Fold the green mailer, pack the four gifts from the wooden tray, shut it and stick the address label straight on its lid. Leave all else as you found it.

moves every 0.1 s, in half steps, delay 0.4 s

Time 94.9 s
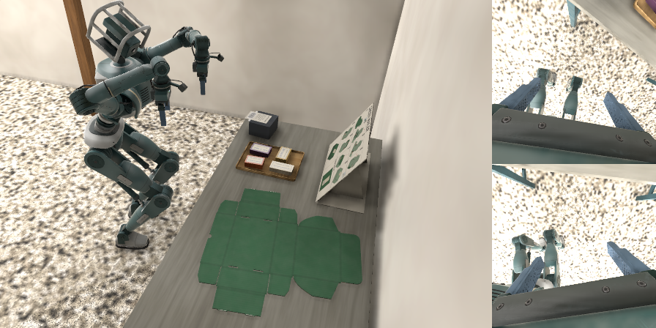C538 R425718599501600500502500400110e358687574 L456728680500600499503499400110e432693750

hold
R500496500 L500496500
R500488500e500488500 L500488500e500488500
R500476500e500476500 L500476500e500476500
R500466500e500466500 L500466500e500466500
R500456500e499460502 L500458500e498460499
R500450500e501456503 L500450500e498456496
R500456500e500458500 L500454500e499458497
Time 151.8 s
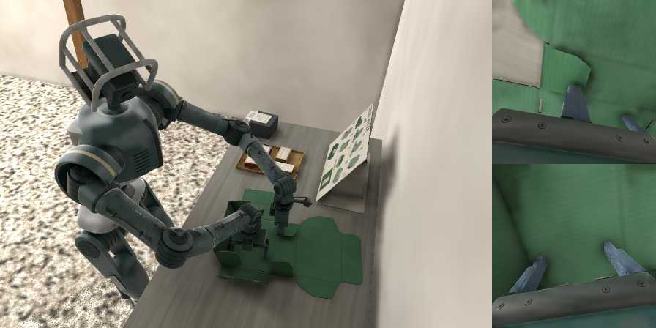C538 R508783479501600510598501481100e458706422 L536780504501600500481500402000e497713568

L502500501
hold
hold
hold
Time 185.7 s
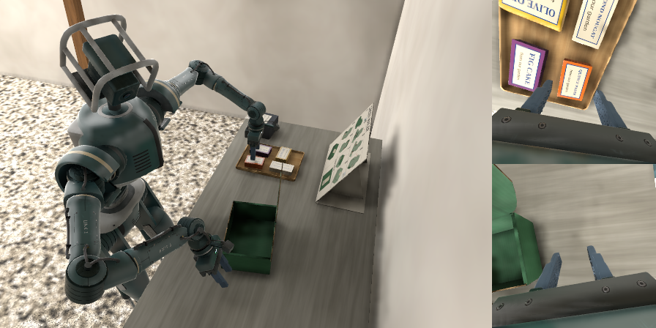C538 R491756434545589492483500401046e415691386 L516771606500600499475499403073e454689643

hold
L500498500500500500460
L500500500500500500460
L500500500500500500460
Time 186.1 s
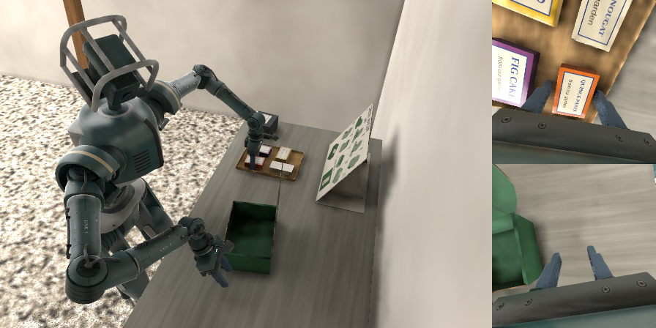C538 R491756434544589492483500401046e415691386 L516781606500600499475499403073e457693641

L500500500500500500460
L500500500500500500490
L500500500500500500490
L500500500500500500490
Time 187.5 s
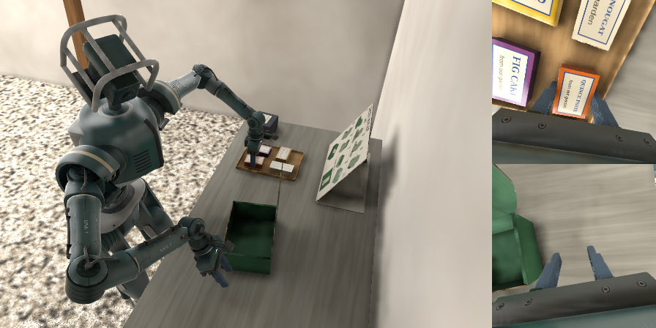C538 R491756435544589492483499401046e415691386 L516777606500600499475499403055e456692642

L496486393e557518466
Re501490498 L494492396499498502500
L495492395499498502500
L493492394
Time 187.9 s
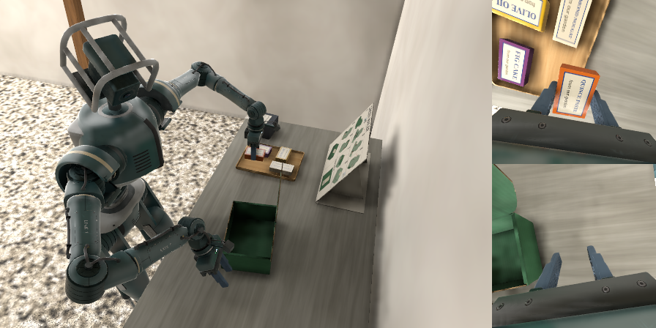C538 R491756434544589492483499402046e415691386 L515762594500600500476500403055e458690641

L493492394498498499500
L493492394498496499500
L495492395
L495492395499498502500
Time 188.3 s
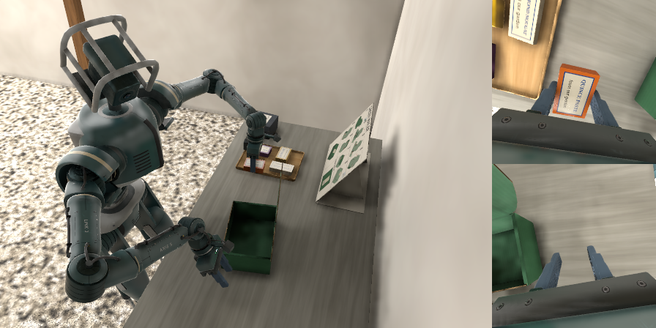C538 R491756434545589492483500401046e416690386 L514759570500600500479500402055e471695632

L495492395500498500500e552510415
L495492395500498500500
L493490394498498499500
L493490394498496499500
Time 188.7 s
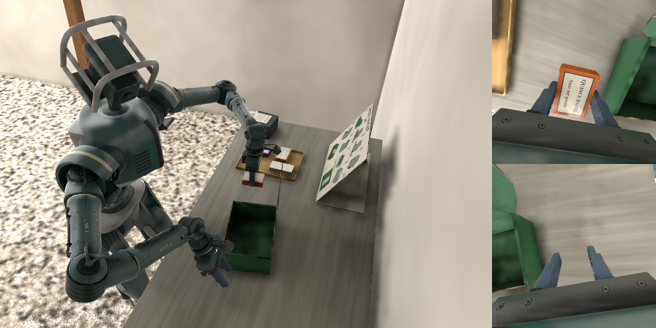C538 R491756435544589492483499401046e416690386 L513757547500600500481500402055e485701618

L495492395
L495492397500498500500
L494490396e513494403
L494490396498498499500e507490397
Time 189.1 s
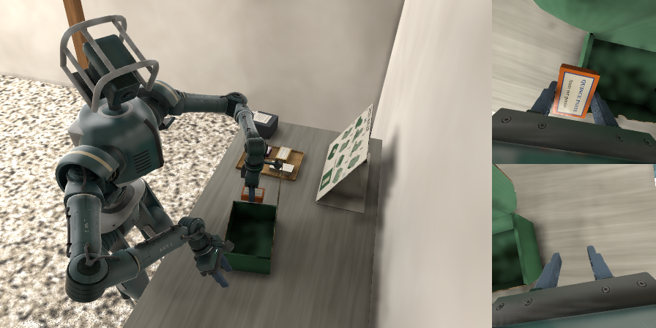C538 R491756434544589492483499401046e416690386 L512756524500600500482500402055e495703598

L494492396e499492400
L494492404e492494403
L498494441e493494440
hold
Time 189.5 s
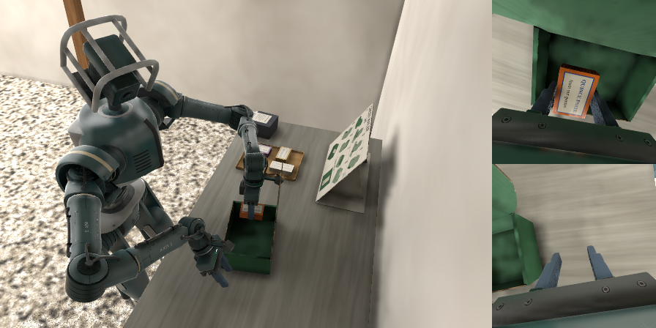C538 R491756434544589492483499401046e416690386 L510754500500600500484500401055e500704575

hold
L501500503
L500506500
L500532500
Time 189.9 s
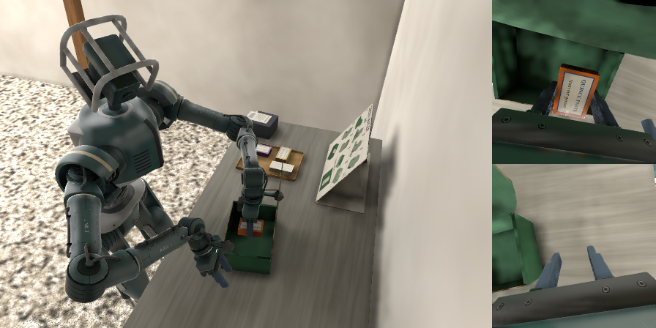C538 R491756434544589492483500402046e416690386 L509752481500600500485500401055e499702556

L499562502
L499576502
L500576500
L498576499
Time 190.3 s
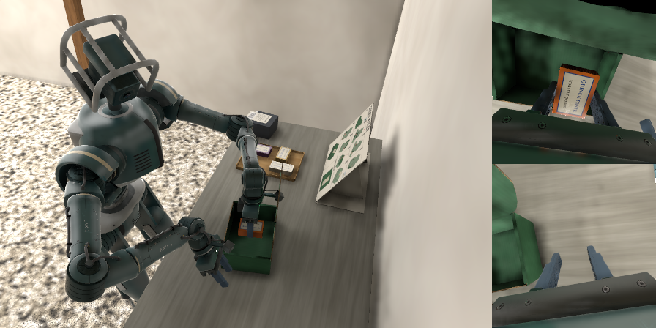C538 R491756434544589492483500401046e416690386 L509753481500600499485500401055e499702556

L500572500e490524494
L500554500e491518495
L500534500500498500500
L500514500
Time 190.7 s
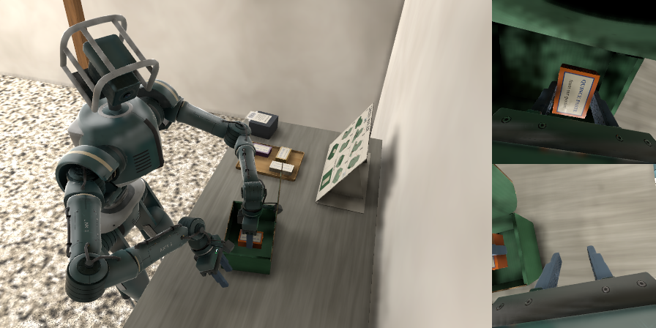C538 R491756434544589492483499401046e416690386 L509768481500600500485500401055e496710556

L500504500500500500518
hold
hold
hold
